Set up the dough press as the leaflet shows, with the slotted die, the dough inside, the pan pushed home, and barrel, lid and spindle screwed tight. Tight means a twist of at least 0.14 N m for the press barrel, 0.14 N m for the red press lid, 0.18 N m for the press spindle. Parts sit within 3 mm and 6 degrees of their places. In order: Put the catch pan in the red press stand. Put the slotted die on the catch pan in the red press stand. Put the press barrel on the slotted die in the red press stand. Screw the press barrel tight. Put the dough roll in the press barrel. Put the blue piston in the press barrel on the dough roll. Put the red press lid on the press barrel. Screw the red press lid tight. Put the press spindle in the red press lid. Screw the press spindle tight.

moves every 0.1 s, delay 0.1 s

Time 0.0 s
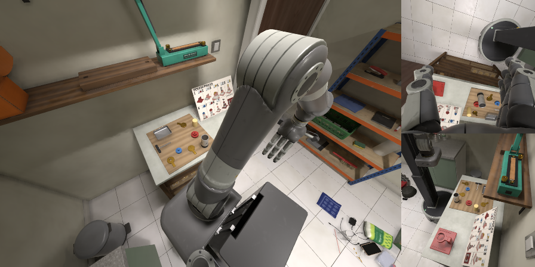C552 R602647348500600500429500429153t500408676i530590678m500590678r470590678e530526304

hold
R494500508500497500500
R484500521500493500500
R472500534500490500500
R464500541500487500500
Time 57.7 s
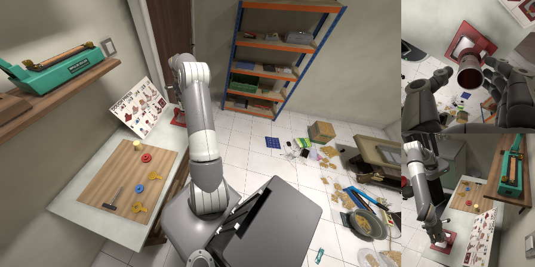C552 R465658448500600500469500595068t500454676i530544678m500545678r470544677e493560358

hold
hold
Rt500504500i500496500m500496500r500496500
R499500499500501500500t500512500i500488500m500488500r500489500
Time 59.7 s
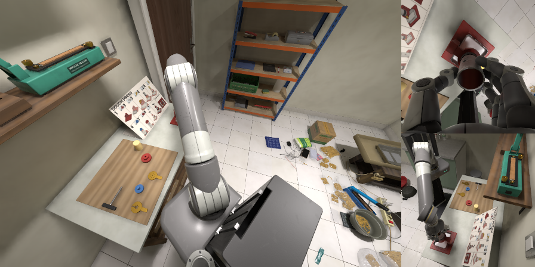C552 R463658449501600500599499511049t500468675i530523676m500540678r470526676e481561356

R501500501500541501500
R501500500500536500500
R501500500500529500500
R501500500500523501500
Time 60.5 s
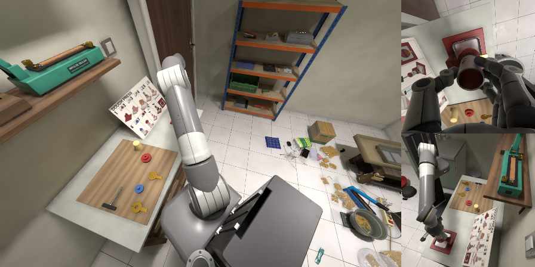C552 R464658450500600500582500443049t500468675i530521675m500540678r470527676e476563355

hold
Rt500522493i500499500m500478495r500494498
Rt500514498i500509504m500483499r500504503
Rt500489508i500545507m500506505r500541506
R500500498t500458507i500579497m500531504r500576494
Rt500443501i500589480m500542500r500586479
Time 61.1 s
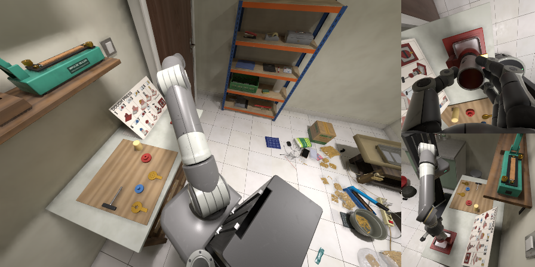C552 R464658450500600500581500442051t500467677i530532680m500542680r470536680e476563355

Rt500449495i500564475m500542495r500554481
Rr500524486
Ri500513490r500512490
Rr500509493
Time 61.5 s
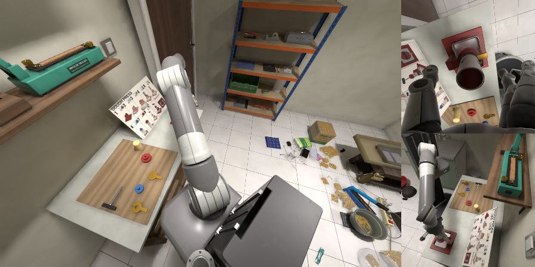C552 R464658450500600500580500440153t500411678i530622660m500588679r470616664e476563355

R500498500t500501499i500502498m500496500
R500490500t500510499m500488500
R500481500t500510499m500488500
R500476499t500510499m500489499
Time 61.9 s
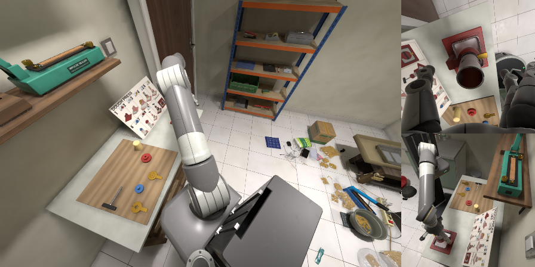C552 R464657450500600500580500440149t500412677i530624657m500584679r470625657e476563355

R499477498t500508499m500489499
R492482492t500508500m500489500
R483487483500499500500t500507500m500488500e497484487
R470493470500497500500t500507500m500487501
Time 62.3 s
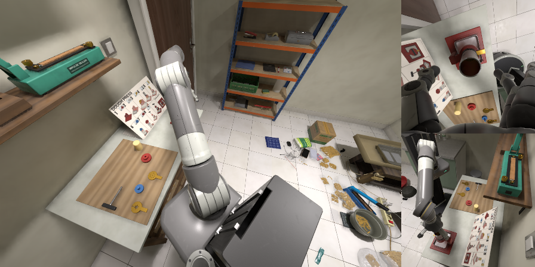C552 R462647448500600500580500440122t500424676i530625657m500569678r470625657e476559352

R460498459500496500500t500507499m500488500
R454503454499496499500t500508500m500488500
R453506453499495499500t500508500m500489500
R454509453500493500500t500509500m500488500
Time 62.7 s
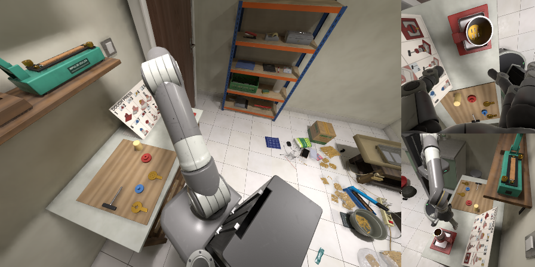C552 R446646432500600500583500444100t500432676i530625657m500555678r470625657e471549340

R455510453500492500500t500510500m500490500
R455512453499491500500t500510500m500495500
R454515454499491500500t500510500m500497500
R454517455499492500500t500509500m500498500e488497484
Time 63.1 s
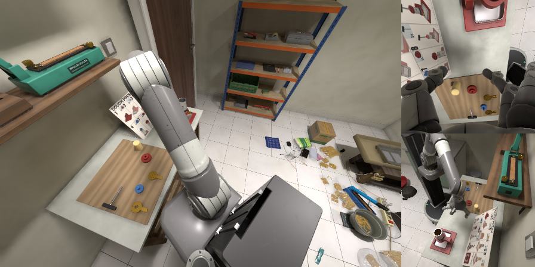C552 R426651411500600500589500454079t500442676i530625657m500543678r470625657e464543328

R455518455500492500500t500511500
R456521456500493500500t500502499m500494499
R457524456500494500500t500511499i500495504m500480496r500497503
R463525462500496500500t500505500i500500499m500501500r500499500
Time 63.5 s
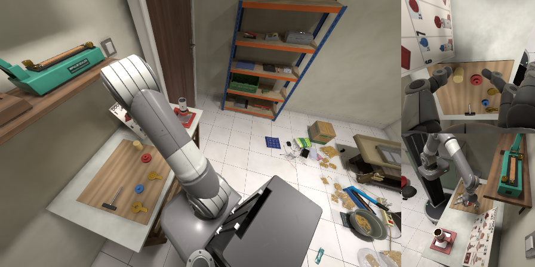C552 R406659391500600500594500465067t500452676i530625657m500541678r470625657e457543321

R470524469500497501500t500512499i500497502m500490498r500498502
R479519478t500501500i500503498m500511502r500502498
R487514486499499500500
R494508494
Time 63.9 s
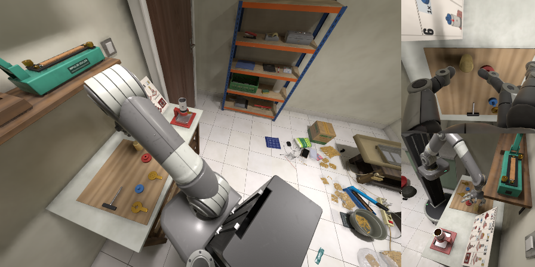C552 R391670376500600500595500470053t500459675i530624658m500535677r470624657e449547317

Rr500502498
hold
hold
R500509499
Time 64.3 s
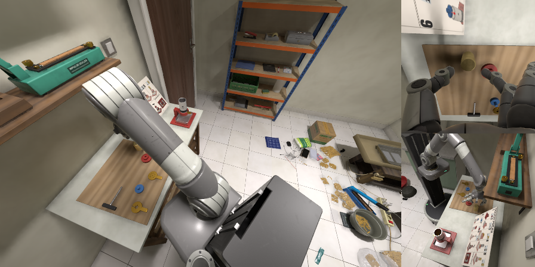C552 R390672375500600500596500470061t500457676i530625657m500541678r470622659e448548317

R501518499
R502521500
R501518500501500501500
R501515500
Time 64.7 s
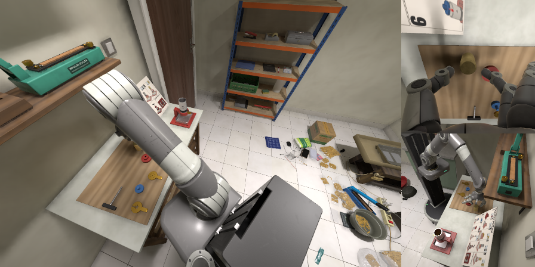C552 R391678375500600500596499471061t500457676i530625657m500541678r470622659e447550318

R500510500
R500505500
hold
R500500500
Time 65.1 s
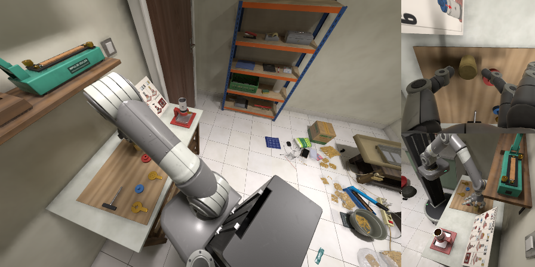C552 R391683375500600500596500471061t500457676i530625657m500541678r470622659e445552319

hold
Rt500504500m500496500r500502498
Rt500512500m500488500
Rm500488500
Rt500512500m500488500
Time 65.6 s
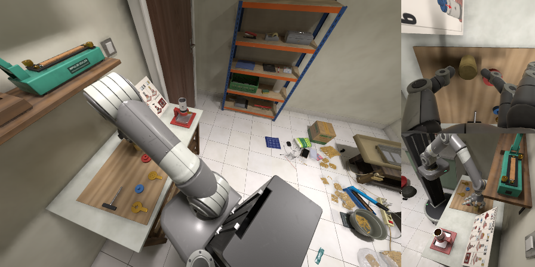C552 R391683375500600500596500471055t500460676i530625657m500538678r470622660e445552319

Rt500502500m500497499
Rt500503499i500497503m500493498r500499500
Ri500493506r500496504
Rt500506499i500491508m500491498r500494505
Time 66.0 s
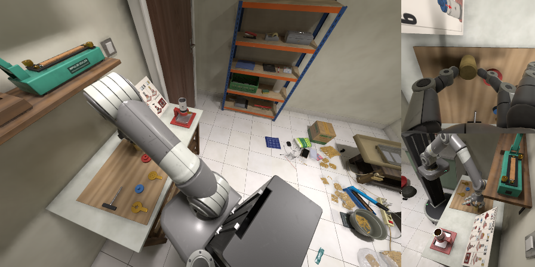C552 R391683375500600500596501471041t500466676i530624658m500531678r470621661e445552319

Ri500492507m500492498r500495504
Ri500493505r500495503
Ri500495504r500496503
R500498500t500504499i500496502
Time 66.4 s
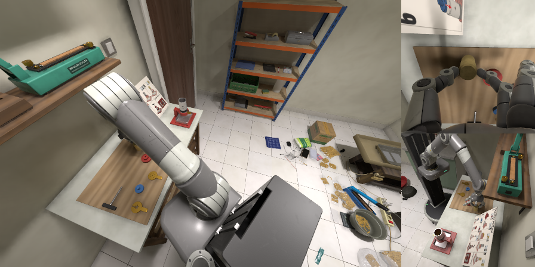C552 R391683375500600500596501471039t500468676i530613667m500529678r470612667e445552319

R500492500i500495503r500495503
R502485502i500497502r500498501
R509481509500499500500t500505499i500494503e512491503
R518480518500497500500i500495503r500497502
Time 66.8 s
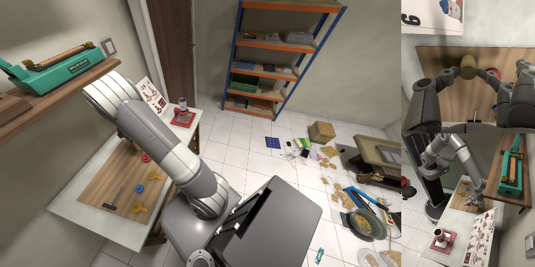C552 R392679376500600500596501471038t500468676i530609669m500529678r470609669e448549319

R528474527499495500500
R534468533499494500500i500496502m500493499r500495503
R536465536500492500500
R536466536500490500500
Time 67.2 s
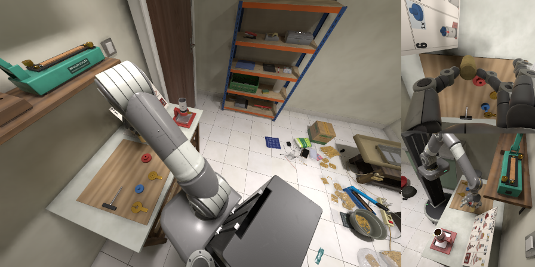C552 R402668386499600500597501477037t500469676i530604672m500529678r470606671e455545322

R537467536500489499500
R537467537500488499500i500499500m500493498r500498501
R537467538500486500500
R537468537500485500500
